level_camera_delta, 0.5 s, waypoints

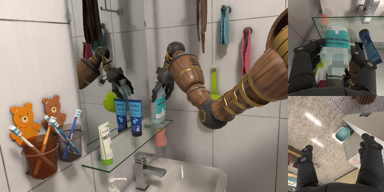R 1034 103 1049, 0 100 0, -96 0 -28, 126, tips 0 -75 145, 23 74 147, 0 74 147, -23 74 147. L 54 240 1072, -33 90 29, -58 4 -81, 69, tips 0 43 145, 23 -35 146, 0 -43 147, -23 -37 146. Camera 390, -1 21 98, 100 7 0

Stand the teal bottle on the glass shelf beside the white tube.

R500499499500500500500 L477494378509540501485t500472494i500512498m500523496r500516497
